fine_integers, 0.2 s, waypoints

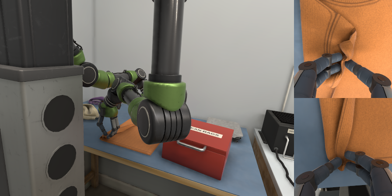R 291 61 27, 0 0 -100, -1 -100 0, 5, tips 0 -11 144, 12 11 145, -12 12 145. L 581 -3 32, 0 0 -100, -1 -100 0, 6, tips 0 12 144, 12 -10 146, -12 -11 146. Base. Camera -326 -361 397, 90 36 -25, 39 -92 7
29076,6143,2684,-31405,197,-3,521,0,-1067,14372,1152,1142,14548,-1151,1186,14549,58137,-283,3199,-31375,229,24,553,0,1201,14413,1151,-1002,14593,-1151,-1121,14578,0,0,0

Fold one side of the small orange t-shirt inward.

29087,6136,2705,-31440,119,-81,4308,0,-3130,14517,1151,2912,14662,-1152,2991,14655,58060,-98,3199,-31422,294,-78,4232,0,3055,14553,1151,-3003,14593,-1151,-2921,14578,42,20,1
